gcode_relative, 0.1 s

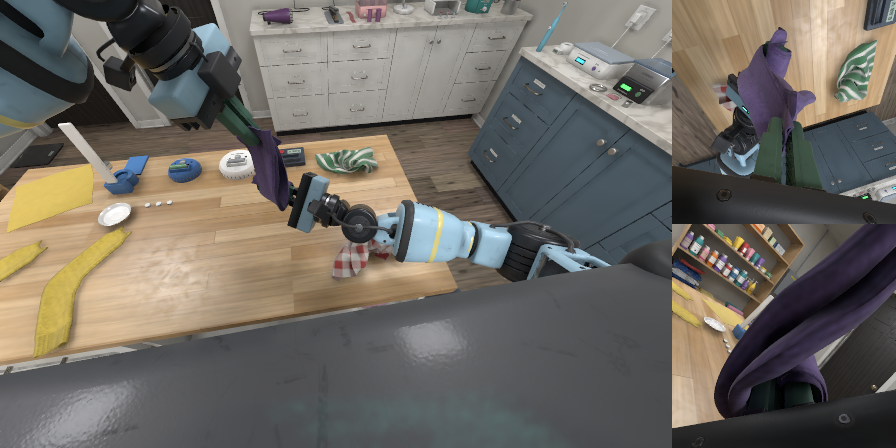R 505 71 1029, 49 86 17, 47 -42 77, 4. L 484 61 1161, 16 -37 -92, 87 -38 31, 6. Base. Head -10 55. Camera 140 -12 1381, 57 -10 -82, -17 -99 0

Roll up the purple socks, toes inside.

T1 G91 G1 X0.2 Y-0.3 Z0.1 A-2.8 B-5.0 C-0.8 S0.0
T2 G91 G1 X0.7 Y-1.1 Z-2.5 A1.1 B-0.2 C-0.3 S7.1
